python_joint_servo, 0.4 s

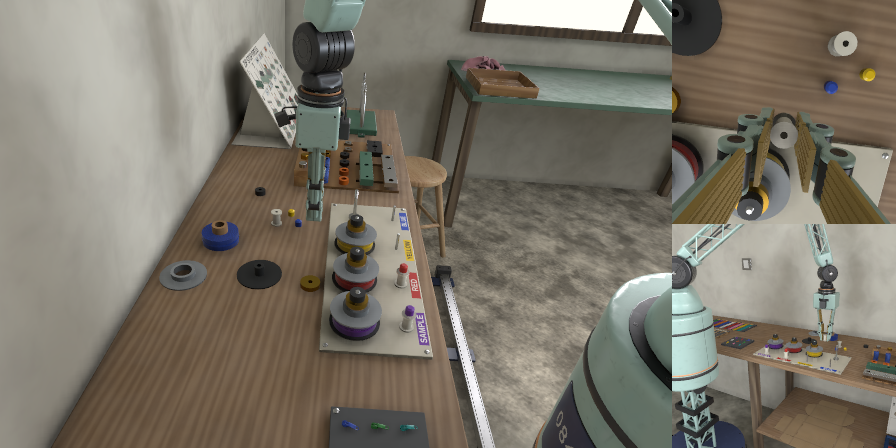R joints 51 48 113 1 18 -51, 481 -549 89, 1 -1 -100, 0 -100 1, 23. Torso joints 228. Base. Camera 435 312 610, 0 -84 -55, -100 -4 6
arm.servo_j([0.885, 0.836, 1.978, 0.013, 0.315, -0.894])
arm.gripper.move(0.023)
torso.move(0.228)
base.move(0.000, 0.000, 0.000)

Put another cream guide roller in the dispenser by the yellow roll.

arm.servo_j([0.976, 0.751, 2.111, 0.007, 0.280, -0.979])
arm.gripper.move(0.014)
